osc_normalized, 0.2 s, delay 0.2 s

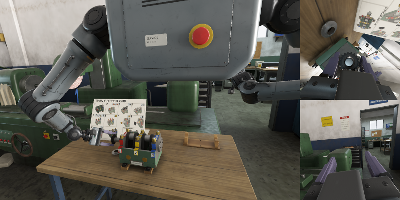R 535 -207 1276, 97 16 19, 14 -98 10, 80. L 260 414 911, 58 -70 -42, 57 -1 82, 56. Base. Camera -452 -54 1370, 92 29 -28, 29 -96 -5

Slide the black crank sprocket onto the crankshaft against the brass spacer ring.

[0.000, 0.000, 0.000, 0.000, 0.000, 0.000, -0.70, -0.003, -0.025, 0.000, 0.000, 0.000, 0.000, 0.01, 0.000, 0.000, 0.000]
